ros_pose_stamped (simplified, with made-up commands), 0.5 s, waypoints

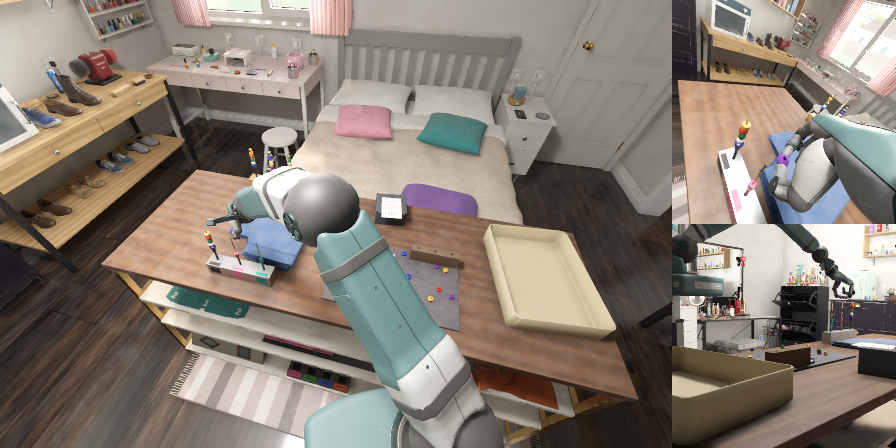R 633 381 1022, -4 25 -97, 98 20 1, 4, tips 18 33 106, 19 59 108, 7 45 64. Base. Head -8 47. Camera -7 162 1677, 69 -10 -72, -14 -99 0
pose: {position: {x: 0.6335, y: 0.3806, z: 1.0221}, orientation: {x: -0.628, y: -0.767, z: -0.086, w: 0.098}}
gripper: {position: 0.0038}
thumb: {thumb_x: 0.0178, thumb_y: 0.0329, thumb_z: 0.1064}
index: {index_x: 0.0186, index_y: 0.0586, index_z: 0.1083}
middle: {middle_x: 0.0066, middle_y: 0.0447, middle_z: 0.0643}
base: {forward: 0.0000, left: 0.0000, turn_left: 0.000}
head: {pan: -0.141, tilt: 0.813}

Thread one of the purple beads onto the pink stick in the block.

pose: {position: {x: 0.6306, y: 0.3892, z: 1.0185}, orientation: {x: -0.624, y: -0.770, z: -0.086, w: 0.099}}
gripper: {position: 0.0000}
thumb: {thumb_x: 0.0177, thumb_y: 0.0355, thumb_z: 0.1049}
index: {index_x: 0.0194, index_y: 0.0536, index_z: 0.1063}
middle: {middle_x: 0.0067, middle_y: 0.0447, middle_z: 0.0639}
